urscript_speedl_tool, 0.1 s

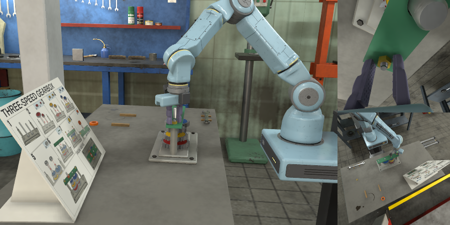R 36 307 1048, 1 100 0, 81 0 59, 27. Base. Camera 448, 1 26 96, 100 -2 0

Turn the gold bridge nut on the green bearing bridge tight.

speedl(in_tool([0.019, -0.005, -0.003, -0.02, 0.01, -1.58]), a=5)
rq_move(157)
set_base([0.000, 0.000, 0.00])
